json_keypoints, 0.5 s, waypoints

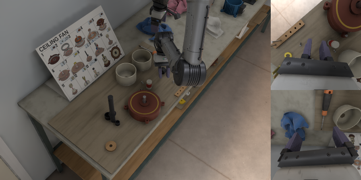R 60 -56 184, 0 0 -100, 67 74 0, 94. L 122 206 90, 12 50 -86, 97 -23 0, 26. Base. Camera 525 1046 1105, -18 -60 -78, -96 29 0
{"right": {"points": [60.5, -55.3, 304.4, 22.2, -98.1, 184.6, 98.3, -13.2, 184.2]}, "left": {"points": [107.6, 146.0, 192.7, 144.0, 200.6, 89.6, 99.2, 211.0, 89.6]}, "base": [0.0, 0.0, 0.000]}

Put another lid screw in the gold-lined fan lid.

{"right": {"points": [60.4, -55.4, 304.6, 22.1, -98.1, 184.8, 98.3, -13.3, 184.4]}, "left": {"points": [46.5, 143.8, 158.6, 84.8, 196.4, 55.2, 40.4, 208.5, 55.1]}, "base": [0.0, 0.1, 0.000]}
